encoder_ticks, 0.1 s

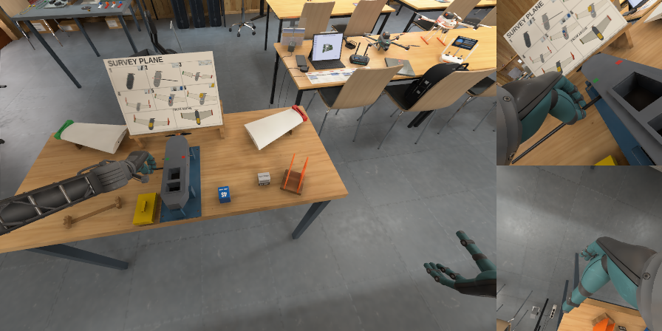R joints 35 117 -60 130 84 -39 -155, 397 -499 190, 86 0 -50, -50 0 -86, 96, tips 15 -12 123, 21 106 124, 4 106 125, -13 107 122. L joints 88 74 -114 100 30 -36 75, 593 453 100, 20 6 -98, -96 -19 -21, 3, tips 16 -37 123, 24 -56 125, 7 -53 125, -10 -43 55. Torso joints 426. Base. Head 8 55. Camera 231 10 720, 57 8 -82, 14 -99 0
2452,3383,1367,3526,3003,1605,280,96,15,-12,123,21,106,124,4,106,125,-13,107,122,3053,2889,746,3182,2393,1638,2905,3,16,-37,123,24,-56,125,7,-53,125,-10,-43,55,426,0,0,2048,2138,2673

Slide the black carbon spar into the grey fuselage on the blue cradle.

2452,3383,1367,3526,3004,1605,280,96,15,-12,123,21,106,124,4,106,125,-13,107,122,3045,2869,756,3187,2384,1617,2924,0,15,-52,118,23,-51,123,6,-42,119,-10,-43,55,426,0,0,2048,2138,2673
